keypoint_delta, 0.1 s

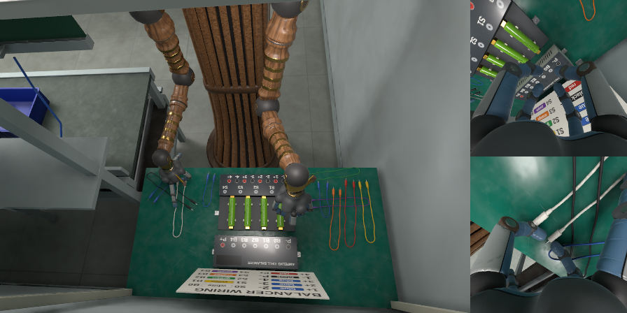R -460 1465 501, 0 100 -5, -100 0 0, 20, tips 0 -20 162, 146 0 158, -1 20 162, -146 0 158. L 108 1199 252, -1 97 -25, 100 0 -5, 40, tips 0 30 179, 30 0 178, 0 -30 178, -29 0 178. Base. Camera 1466, -9 92 39, 99 10 0

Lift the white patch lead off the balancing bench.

R500501486504501499495501499t500499501i500500500m501500500r500500500 L500500499504500501495500501t500500500i500500500m500500500r500500500 B500500500
